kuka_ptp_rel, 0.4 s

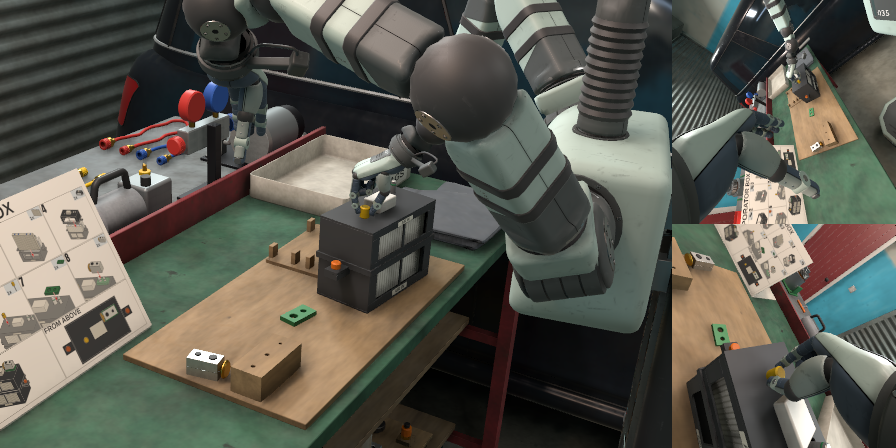R joints 147 26 -32 129 -32 17 -53, 429 -343 192, 9 1 -100, 98 18 9, 5, tips 12 27 104, 13 50 105, 5 38 52, -8 36 47. L joints 160 41 41 90 41 -68 -95, 443 201 492, 0 -1 -100, -17 98 -1, 81, tips 13 10 103, 18 -89 104, 3 -89 105, -11 -90 102. Torso joints 796. Camera 63 1171 859, 24 -88 -41, -96 -29 6

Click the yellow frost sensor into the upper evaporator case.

R: PTP_REL {A1 1.44, A2 -0.83, A3 -0.50, A4 0.68, A5 0.18, A6 -0.60, A7 0.49}
R: GRIP(0.0)
R: SET_thumb({thumb_x -0.9, thumb_y -4.9, thumb_z 3.4})
R: SET_index({index_x -1.0, index_y 3.9, index_z 4.2})
L: PTP_REL {A1 0.44, A2 0.37, A3 -0.03, A4 0.52, A5 0.17, A6 0.13, A7 0.01}
